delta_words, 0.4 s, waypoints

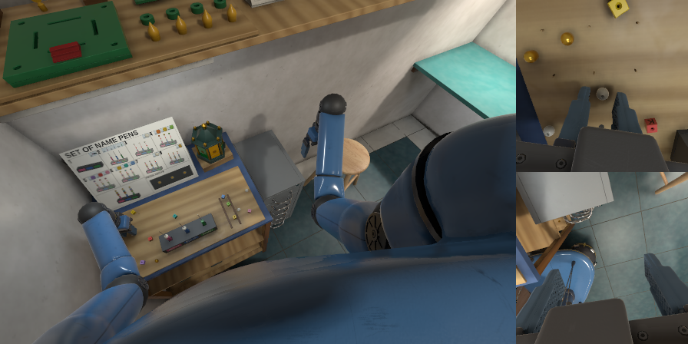R 227 701 506, 0 100 0, 94 0 35, 94. L -519 886 230, -1 100 0, 98 1 19, 28. Base. Camera 927, 0 87 50, 100 0 0

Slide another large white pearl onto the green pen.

R right 0 L down 19 away 1 close 13 B500500500
